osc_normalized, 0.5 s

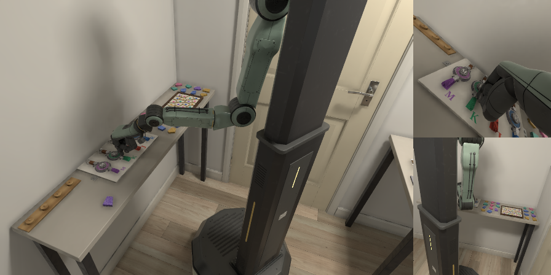R 384 456 37, 13 12 -98, 72 67 18, 0, tips 27 53 96, 23 57 149, 8 52 90, -13 48 80. Base. Camera -522 680 787, 64 -48 -60, -58 -81 3

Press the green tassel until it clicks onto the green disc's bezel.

[-0.005, -0.012, -0.117, 0.000, 0.000, 0.000, 1.00, 0.000, 0.000, 0.000, 0.000, 0.000, 0.000, 0.000, 0.000, 0.000, 0.000, 0.000, 0.000, 0.000, 0.000, 0.000]
